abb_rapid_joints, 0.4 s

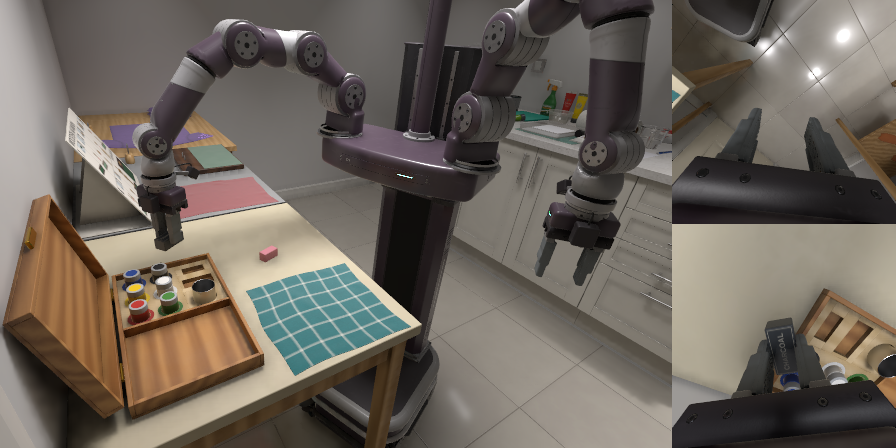R joints 17 52 20 68 -1 39 -32, 528 -334 87, 1 -1 -100, -28 96 -1, 29. L joints 57 12 28 120 0 19 -40, 218 427 169, -1 0 -100, -29 96 0, 54. Torso joints 762. Base. Camera 909 404 532, -73 -50 -47, -59 80 6
T_ROB_R: MoveAbsJ [17.0,52.3,20.1,68.0,-0.8,39.1,-32.4], vmax, fine, tool0;
T_ROB_R: g_MoveTo 29.2;
T_ROB_L: MoveAbsJ [56.5,12.4,28.5,119.9,-0.2,19.5,-39.6], vmax, fine, tool0;
T_ROB_L: g_MoveTo 53.9;
Set_torso [762.1];
Set_base [0.0,0.0,0.0];

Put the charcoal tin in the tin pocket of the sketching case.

T_ROB_R: MoveAbsJ [11.6,49.1,21.5,71.3,-0.7,37.8,-10.9], vmax, fine, tool0;
T_ROB_R: g_MoveTo 23.3;
T_ROB_L: MoveAbsJ [56.6,12.5,28.5,119.9,-0.1,19.5,-39.8], vmax, fine, tool0;
